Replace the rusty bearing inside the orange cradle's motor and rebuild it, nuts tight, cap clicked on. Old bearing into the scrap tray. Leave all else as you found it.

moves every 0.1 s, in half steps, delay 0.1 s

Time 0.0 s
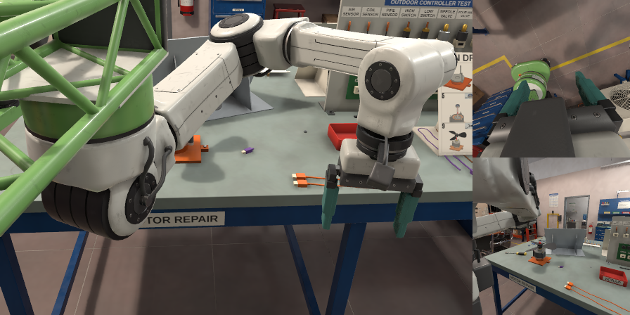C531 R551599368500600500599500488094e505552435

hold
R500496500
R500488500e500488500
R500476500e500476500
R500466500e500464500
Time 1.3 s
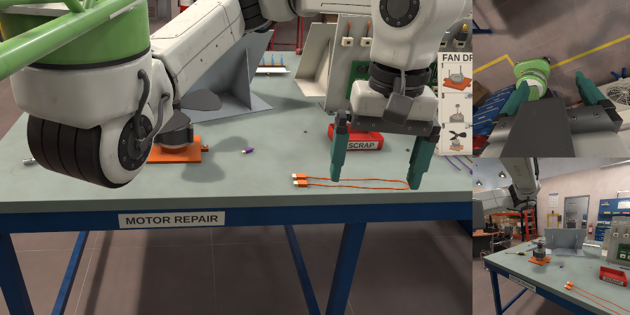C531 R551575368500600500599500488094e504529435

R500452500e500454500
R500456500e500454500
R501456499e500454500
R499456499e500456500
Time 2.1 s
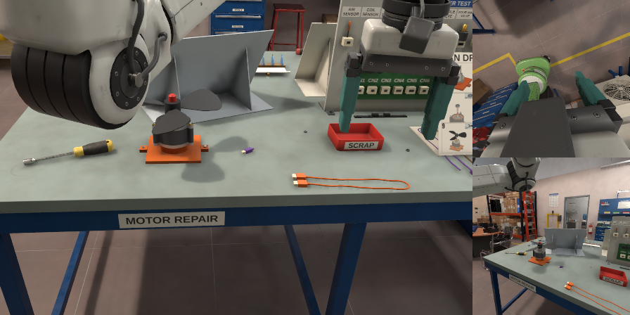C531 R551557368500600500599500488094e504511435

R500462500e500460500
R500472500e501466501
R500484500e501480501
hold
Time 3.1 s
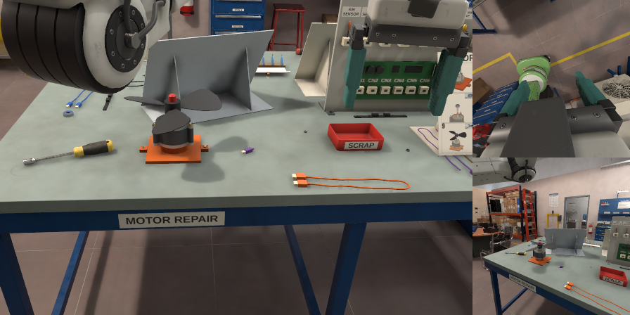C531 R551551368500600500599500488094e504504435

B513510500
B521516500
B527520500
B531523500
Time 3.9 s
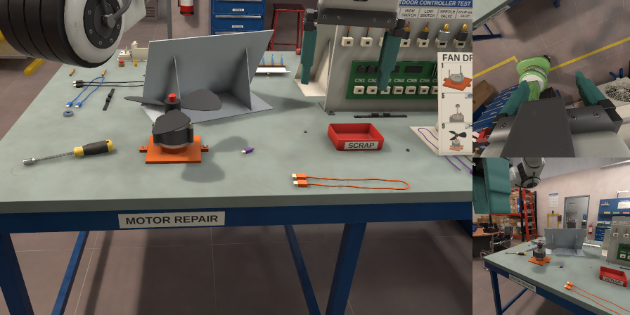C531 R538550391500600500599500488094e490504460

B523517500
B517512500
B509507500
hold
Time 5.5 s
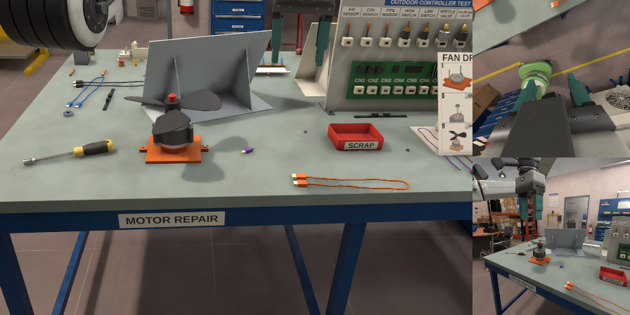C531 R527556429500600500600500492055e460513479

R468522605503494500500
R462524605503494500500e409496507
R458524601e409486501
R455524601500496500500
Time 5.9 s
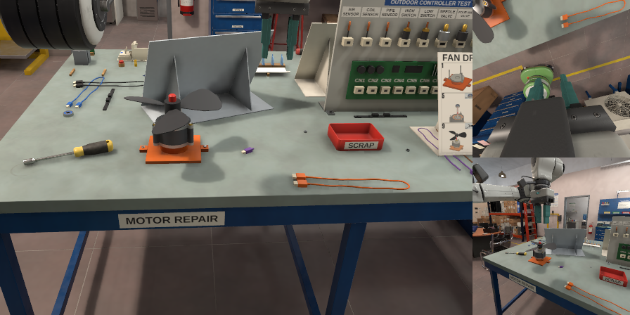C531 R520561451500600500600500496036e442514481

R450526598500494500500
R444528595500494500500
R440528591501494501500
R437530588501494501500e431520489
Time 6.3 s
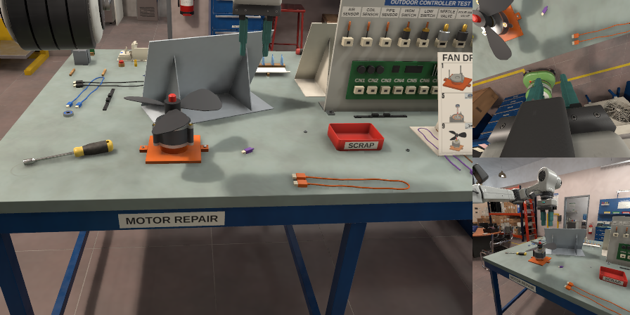C531 R509567472500600499600500499036e426520480

R432532585501494499500e432516484
R426532579501494499500e430520482
R422534572500494500500e437520480
R419536569501494501500e437520477
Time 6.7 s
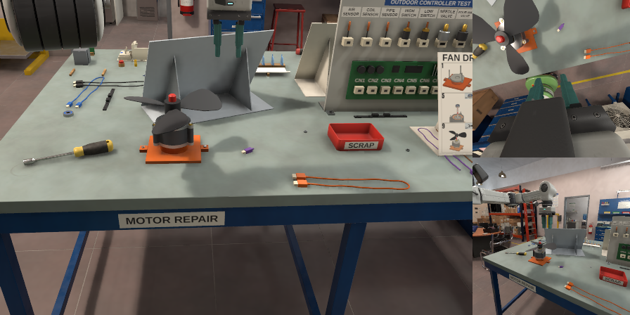C531 R494573489500600500600500503036e411524476

R415538565501494501500e437522475
R413540556500494500500e438522473
R416542548
R421544542500496500500
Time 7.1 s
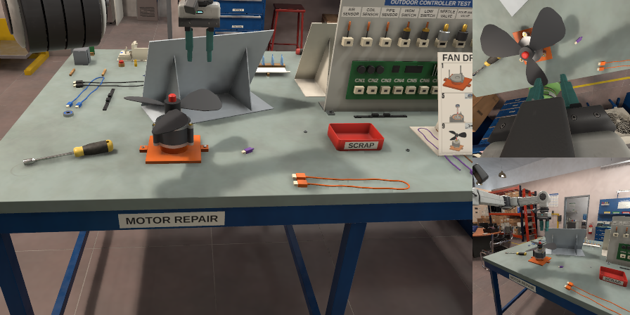C531 R476582502500600499600500508036e398529471

R436542531501496501500
R454538519
R476528509
R490520504
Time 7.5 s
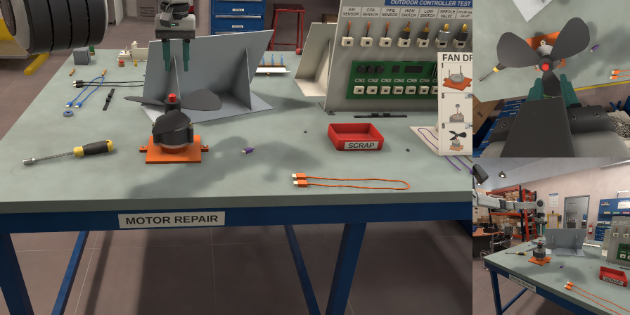C531 R464591508500600500600500509036e392534467

R497510500
R500502500500498500500
R500498500
hold
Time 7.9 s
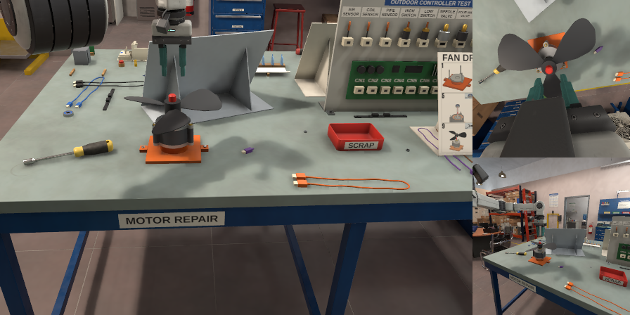C531 R463593509500600500600500510036e392535467

R499502499
R499514499
R497528497e497508497
R496540498
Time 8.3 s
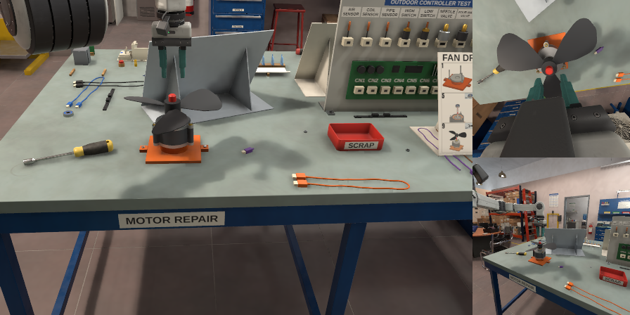C531 R463596509500600500599500510036e392536466

R496546498
R496550498
R496546498
R497540497
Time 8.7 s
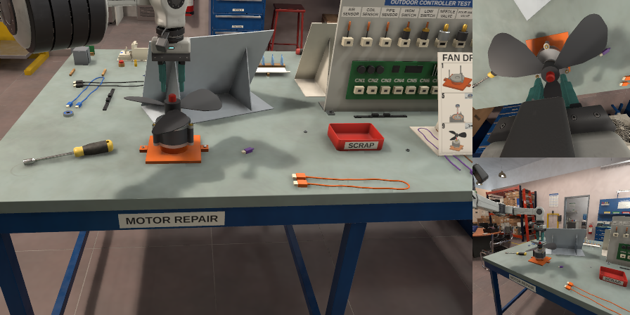C531 R462606508500600500599500510036e392542465

R499528499
R500514500
R500504500
hold
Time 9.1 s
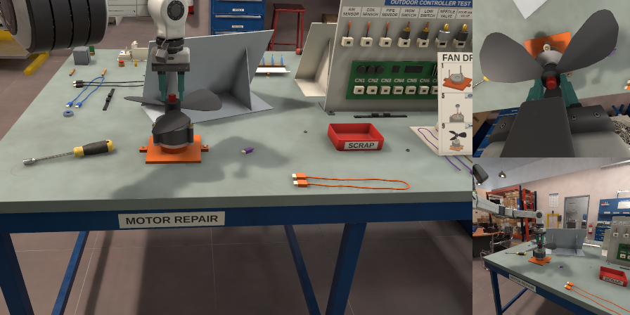C531 R462610508500600500599500510036e392544465

R501500499500500500464
hold
hold
R500498500
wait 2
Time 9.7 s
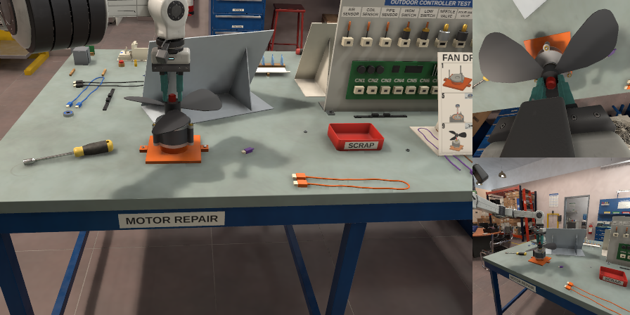C531 R462610508500600500599500510023e392544465

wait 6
R500498500
hold
hold
R500474500e496480501
R496452498e493468501
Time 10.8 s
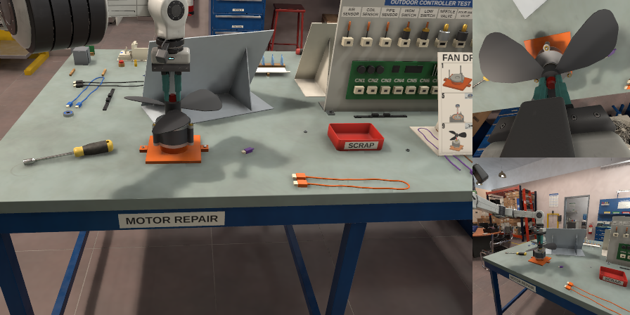C531 R462610508500600499599500510019e392543465

R486434494e480460494
R469444485
R444460473e451494464
R422476464
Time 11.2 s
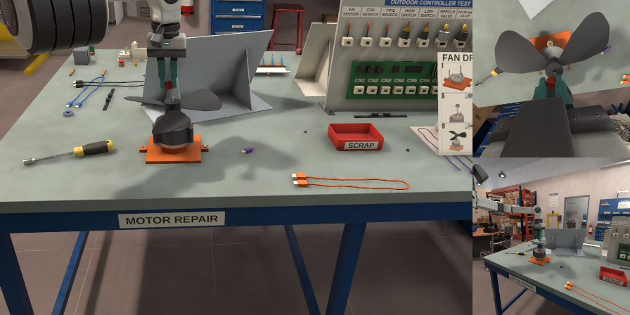C531 R457598506500600500599500510019e385537461

R408498458500500500500
R406514457
R408528456
R410538458e441514421
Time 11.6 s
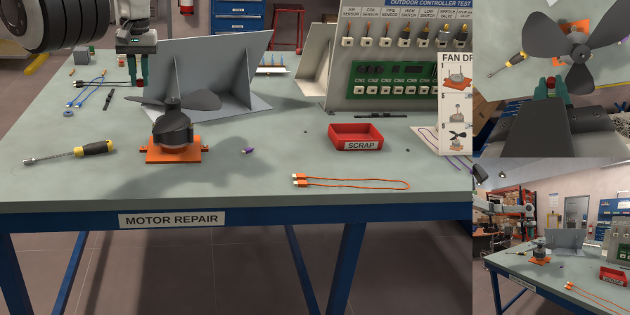C531 R440597499500600500599500510019e374539450

R415546460e451530420
R419554464
R426564466500500500500
R431572469
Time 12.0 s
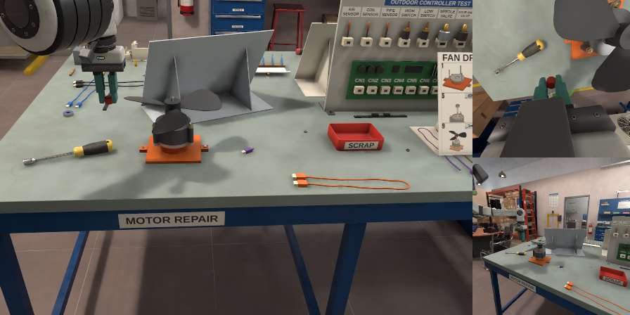C531 R420609489500600500599500510019e361548429

R440582472
R450588476
R461590482e498538463
R472590488e505538476
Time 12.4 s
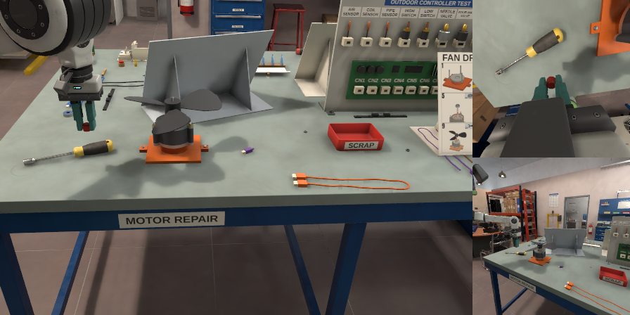C531 R409624484500600500599500510019e359555419

R485580493e509536486
R493566496e510532493
R496550498
R499536499
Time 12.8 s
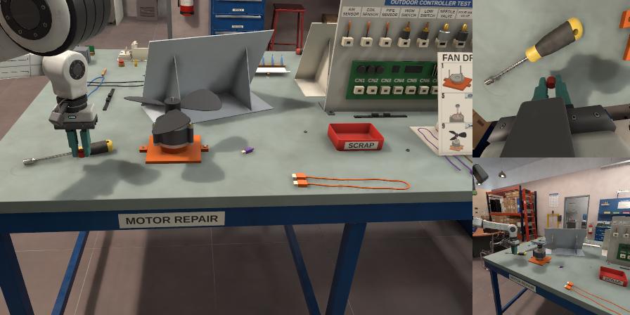C531 R405643482500600500600500510019e361563416

R500522500
R501514499
R500508500
hold
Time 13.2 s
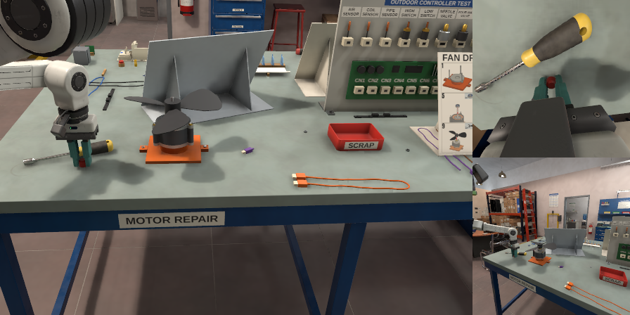C531 R405648482500600500599500510019e362565416

R500500500
hold
R500500500500500500517
hold
hold
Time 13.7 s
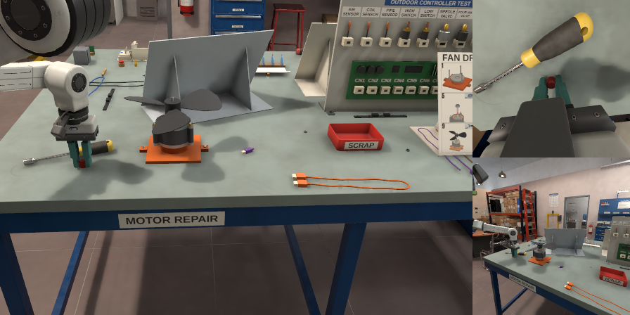C531 R405648482500600500599500510023e362565416

hold
hold
hold
R500494500
R500474500
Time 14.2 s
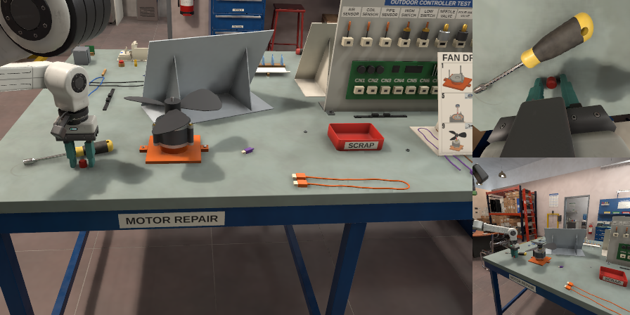C531 R405648482500600500599500510036e362565416

R500448500500500500522
R503424500
R507410502e483448508
R514402506500498500500
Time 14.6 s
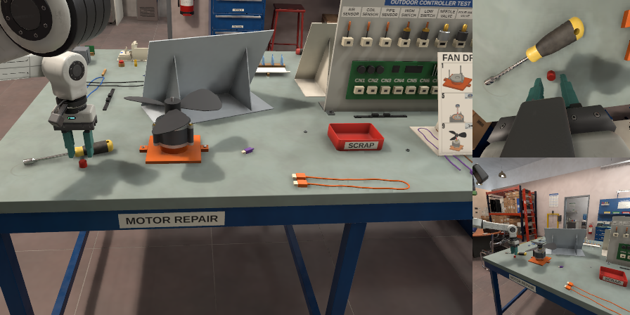C531 R405636482500600500599500510036e359558416

R524398510500496500500
R535400516500492500500
R545406521500490500500
R557416525499488499500e516460560
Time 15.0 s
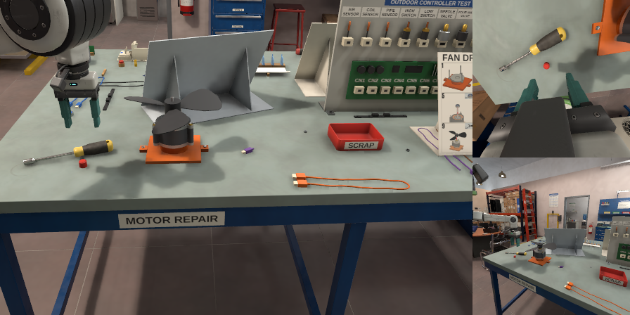C531 R410617485500600501599500513058e358551420

R567424530499488499500e524458571
R577436534500486500500
R585448537500484500500
R592464542500482500500
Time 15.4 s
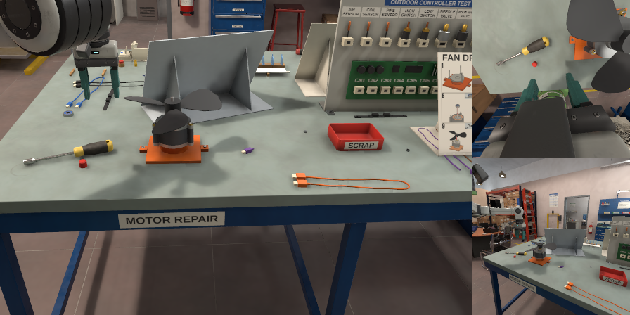C531 R423601491500600500597500522058e363543434

R595476544500482500500
R597490543500482500500e570496582
R597502543500480500500e572498575
R591518540500482500500e571506565
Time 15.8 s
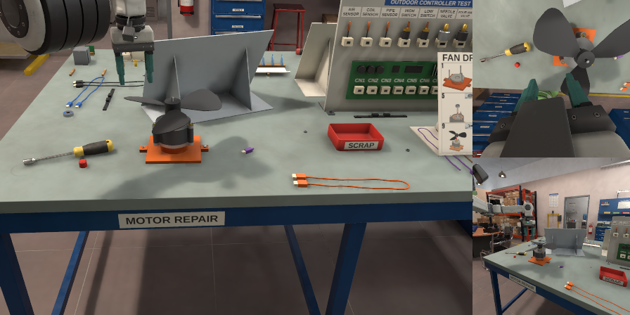C531 R446595501500600500593500537058e380541456

R581532536501484499500
R557544525501488499500
R534548515
R514540506500498500500
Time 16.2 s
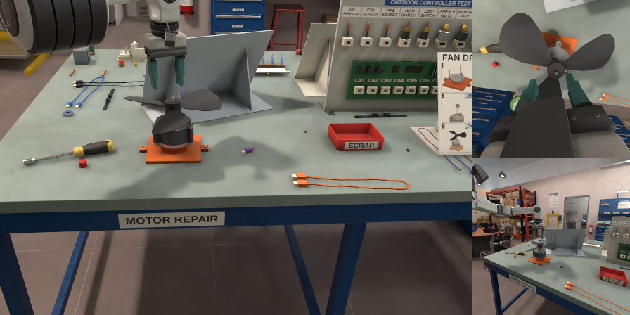C531 R461603508500600500589500546058e391546464

R504526502
R500512500
hold
hold
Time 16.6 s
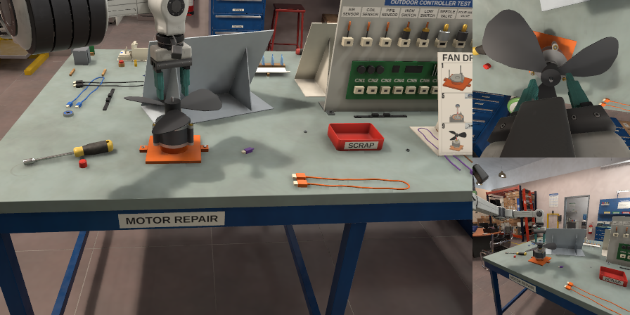C531 R462608508500600500588500547058e392548464

hold
R499512501
R499524501
R499528499
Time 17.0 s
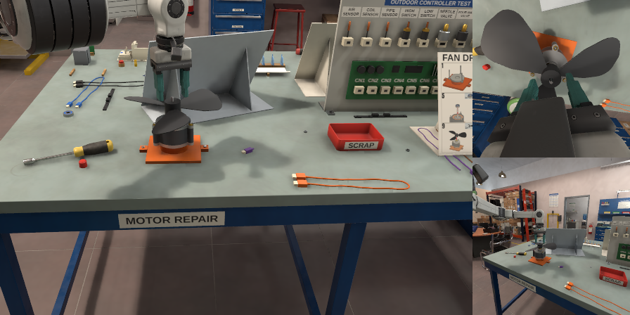C531 R462610508500600500588500547058e392550464

R500522497e500506497
R500512500
hold
hold
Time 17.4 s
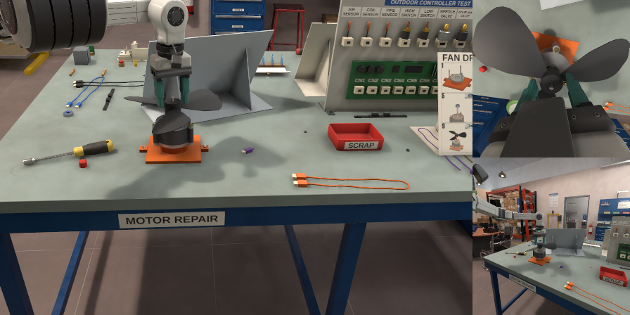C531 R462613508500600500588500547058e392550464

R501498499500500500460
R501498499500500500460
R500500500501500499460
R499500499
R499500499500500500460
R500500500500500500460
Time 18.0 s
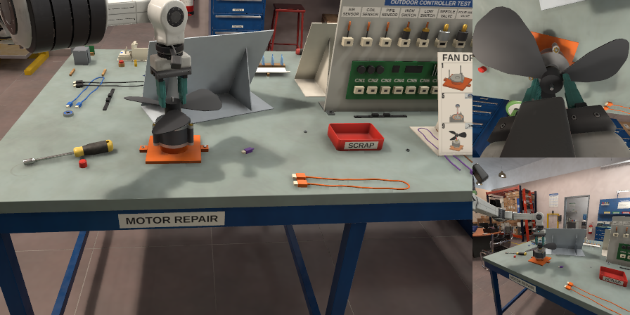C531 R462613508500600500588499547040e392551463

R500500500500500500490
R500500500500500500490
R501500499500500500490
hold
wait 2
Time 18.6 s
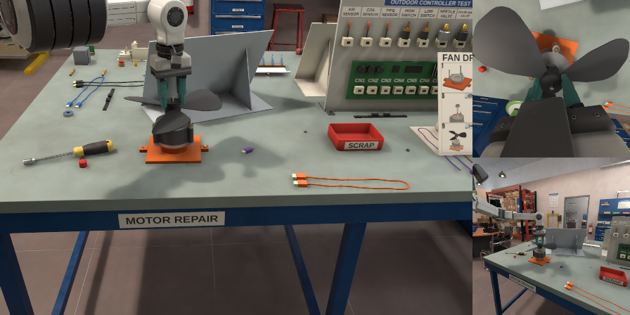C531 R462613508500600500588500547040e392551463

hold
R500482500
R500464500
R500438500
R500420500e494452508
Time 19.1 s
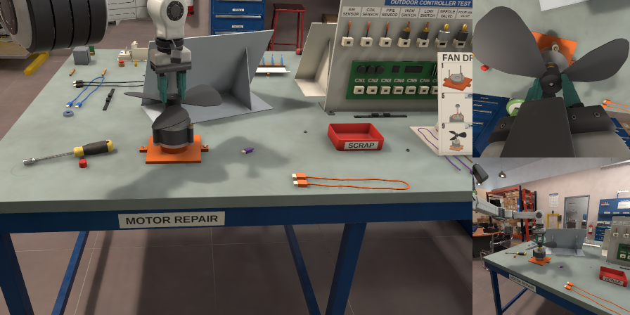C531 R462606508500600500588499547040e391548464

R500408500
R500406500
R500412500
R503424500
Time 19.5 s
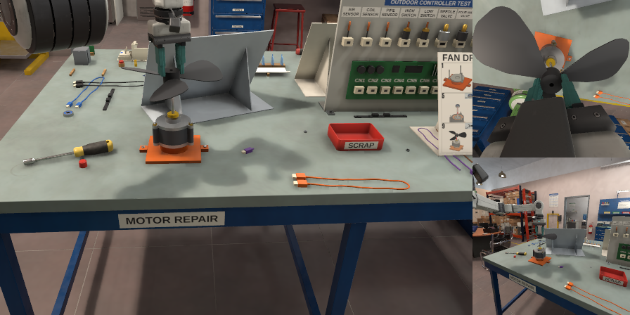C531 R462587508500600500588499547040e391537466

R516444499500504500500
R534466498499510501500e526474519
R562492499499518501500e547488529
R585512496500524500500e560500534
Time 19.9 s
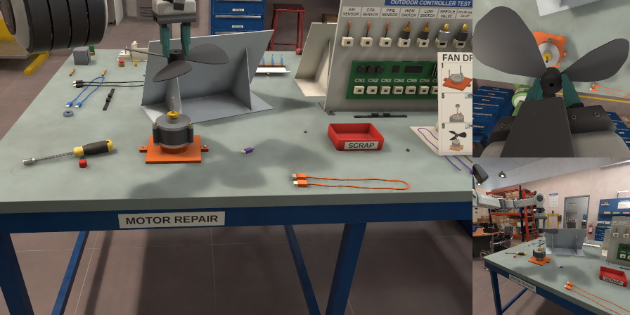C531 R467579508500600500591500542040e394533468

R598528495501526499500e574508537
R599536496501526499500
R599542496500528500500
R599546496500528500500
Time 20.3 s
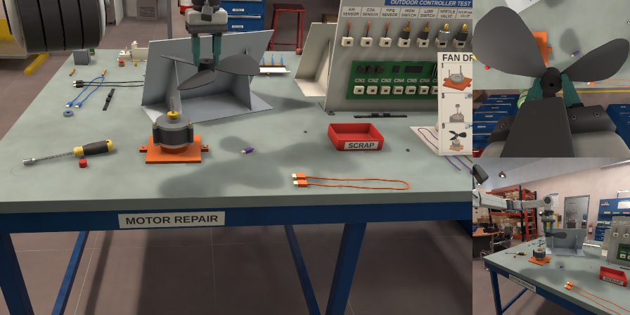C531 R490587507500600500598500522040e413536477

R598548495501526499500
R595550495501526499500e585520516
R593552496500526500500e586516512
R593554496501526501500e593520508
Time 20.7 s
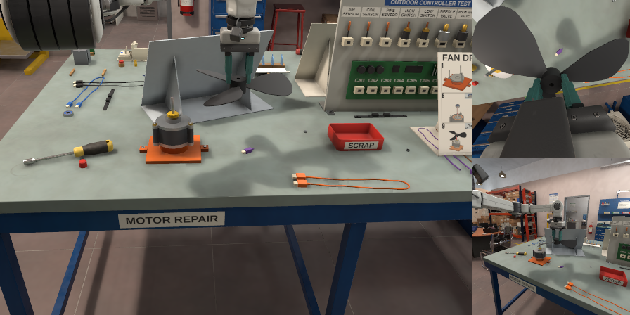C531 R510598507500600499600500502040e432540480

R591558496501526499500e588526502
R591558496501526499500e588526496
R588562496501524499500e592526492
R586564498501524499500
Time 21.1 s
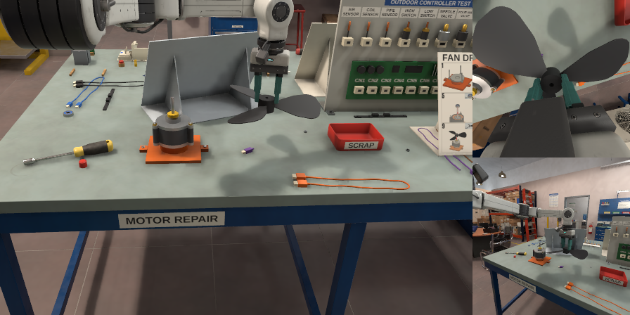C531 R529611506500600500599500483040e451546480

R578566497501522499500
R569566497500518500500
R552562497500514500500
R534556501501510499500
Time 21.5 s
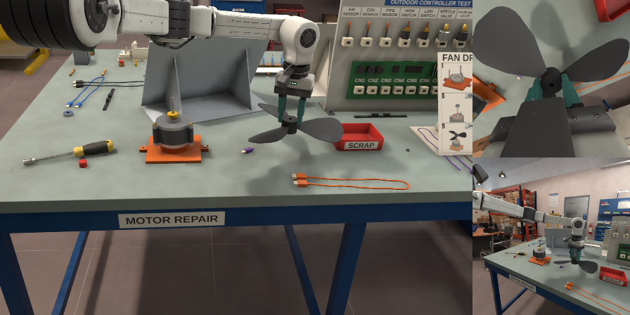C531 R544625505499600499595500470040e469552475

R516550502
R506548500
R500546500
R497544500
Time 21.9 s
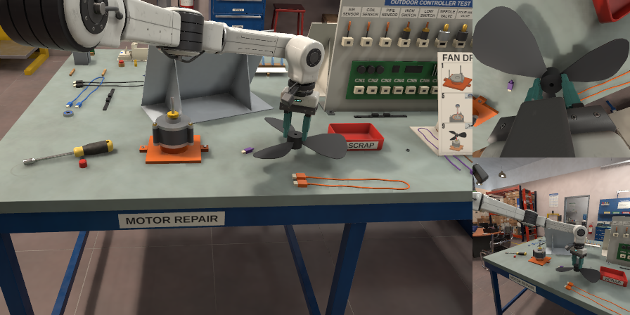C531 R546636505500600500595500468040e473558472

R500538500
R500530500
R500516500
hold
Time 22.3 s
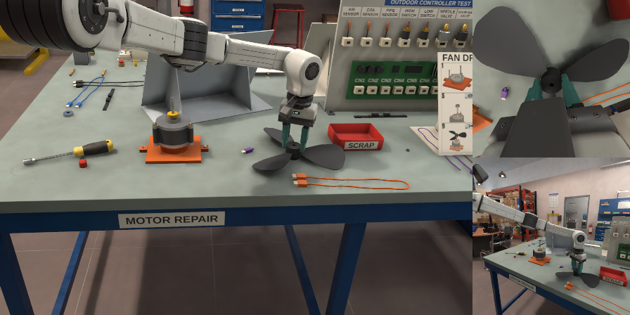C531 R546642505500600500595500468040e475561470

hold
R500498500
hold
hold
hold
R500500500500500500518
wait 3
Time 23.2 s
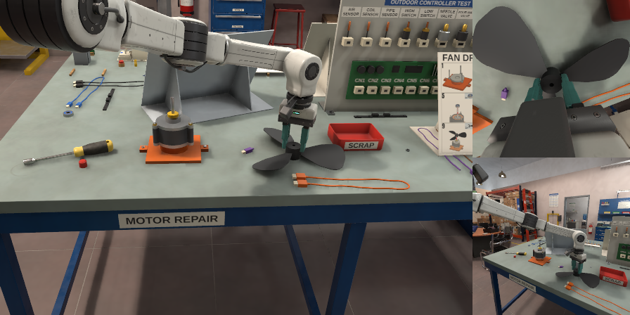C531 R546642506500600500595500468043e475561470

hold
hold
R499492499
R499472499
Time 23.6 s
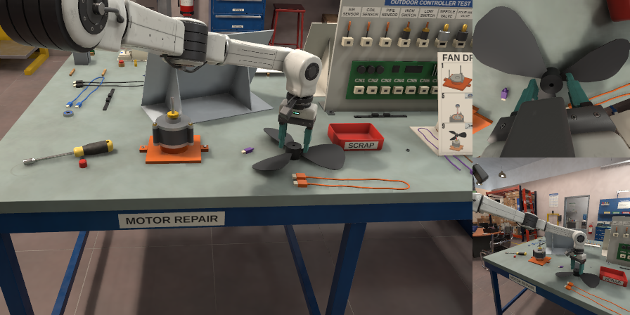C531 R546642505500600500595500468058e475561470

R493452501500500500486
R474438502500496500500
R453434503500492500500
R431432503500490500500e413472531
